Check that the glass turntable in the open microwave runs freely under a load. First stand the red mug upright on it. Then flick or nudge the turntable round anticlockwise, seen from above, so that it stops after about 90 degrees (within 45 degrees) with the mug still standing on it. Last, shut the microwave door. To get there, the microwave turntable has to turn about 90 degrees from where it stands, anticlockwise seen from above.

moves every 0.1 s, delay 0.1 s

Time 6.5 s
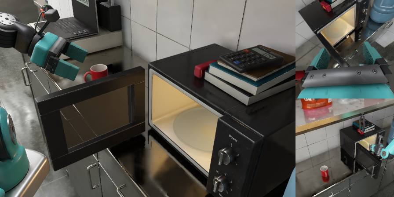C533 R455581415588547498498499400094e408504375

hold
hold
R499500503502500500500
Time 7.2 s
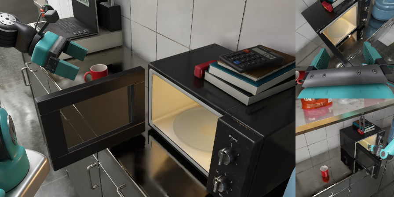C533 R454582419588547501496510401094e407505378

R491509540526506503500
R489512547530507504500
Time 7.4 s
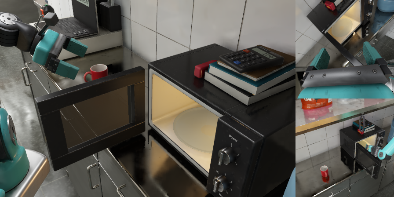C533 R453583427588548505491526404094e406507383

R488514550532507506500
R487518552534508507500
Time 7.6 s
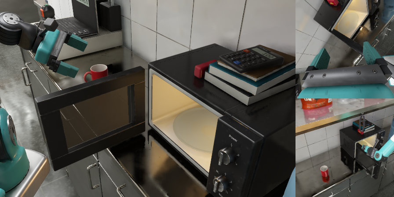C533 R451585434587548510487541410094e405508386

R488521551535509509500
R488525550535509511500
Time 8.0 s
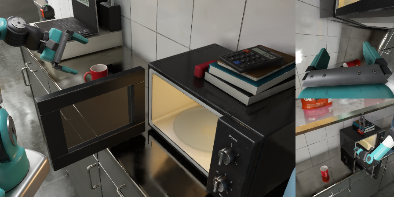C533 R446594455583550523470576443094e402516399

R489533545534509515500
R488534545534510517500
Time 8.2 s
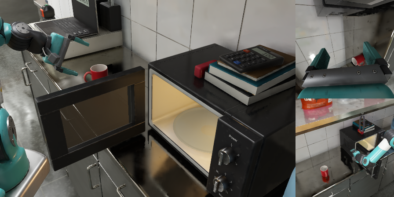C533 R443602468579551533456585472094e400523408

R488534544532510519500
R488534545532510520500
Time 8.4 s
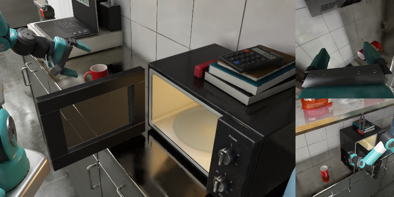C533 R442607475577552537448585490094e400526411

R489534545531510521500
R488533544528510522500
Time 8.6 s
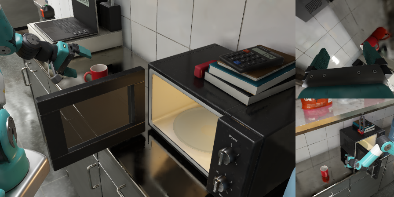C533 R439614484573553544436576514094e399532417

R488534544527510522500
R488534543524509521500
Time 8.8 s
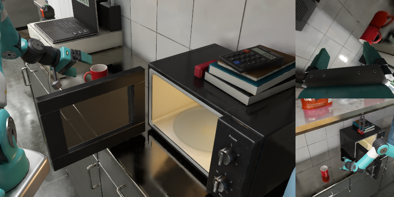C533 R437621494568554550428560534094e400539422

R487534543521508520500
R488532541518508518500
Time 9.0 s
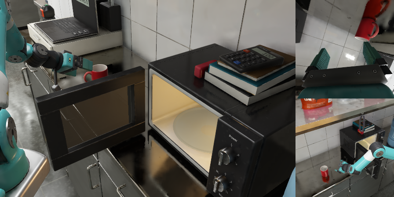C533 R434630505563555556422537551094e400550429

R488531539515507517500
R490526533512505514500
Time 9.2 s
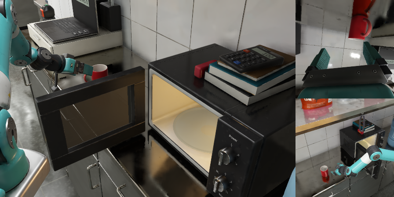C533 R432637513559555559422520559094e400559433

R492521526510504511500
R494514517507502508500
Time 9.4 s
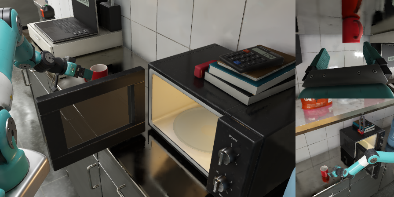C533 R430641519557556561423511563094e400563434

R496509511504501505500
hold
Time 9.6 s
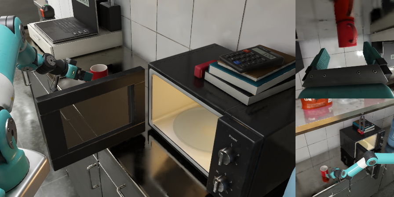C533 R429645523554556563424501565094e400569436

hold
hold
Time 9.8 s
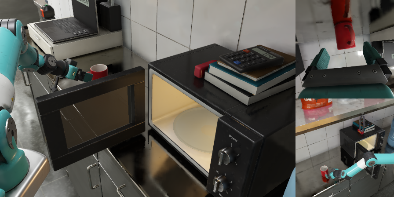C533 R429646524554556563424500565094e400569436

hold
R502503503
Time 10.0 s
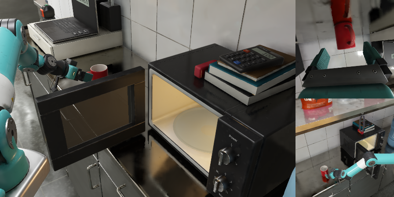C533 R429646524554556563424500565094e400569436

R506507507
R512513514
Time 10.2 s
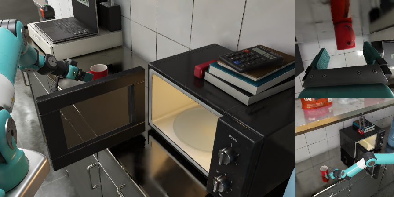C533 R430647525554556563424500565094e401571437

R516515518
R516516518
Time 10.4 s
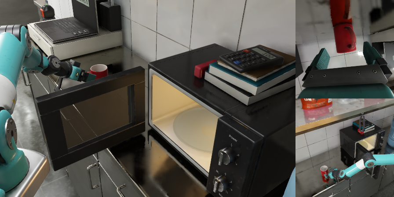C533 R432649528554556563424500565094e402574437

R515513516
R513510515
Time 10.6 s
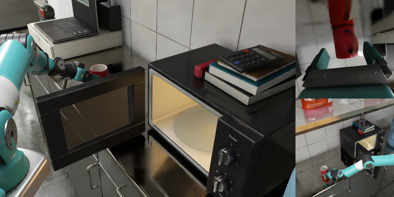C533 R435652532554556563424500565094e405580439

R512508514
R509506512
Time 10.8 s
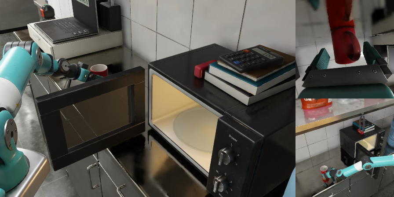C533 R439655536554556563424500565094e407589439

R507505509
R504503505
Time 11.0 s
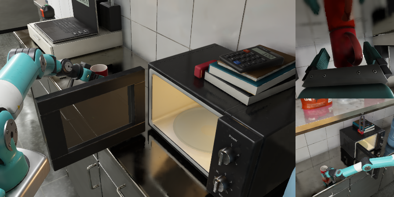C533 R440656537554556563424500565094e408592439

hold
hold
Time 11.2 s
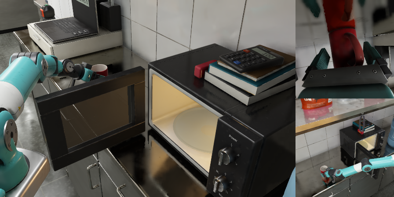C533 R441656538554556563424500565094e409595439

R500499500500500501493
hold
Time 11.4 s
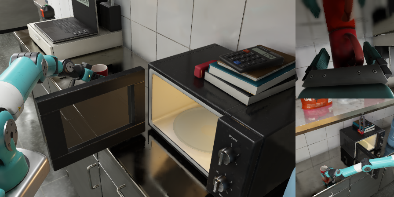C533 R441656538554556563424500565094e409595439

R500499500500500500500
hold
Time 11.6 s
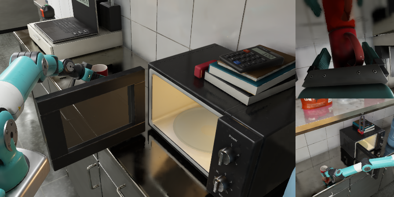C533 R441656538554556563424500565087e409595439

hold
R500500500500500500479
hold
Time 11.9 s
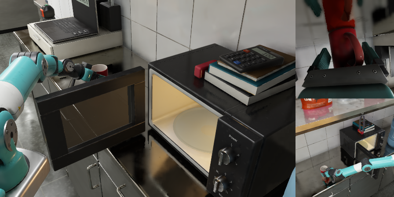C533 R441656538554556563424500565078e409595439

hold
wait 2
R500496500
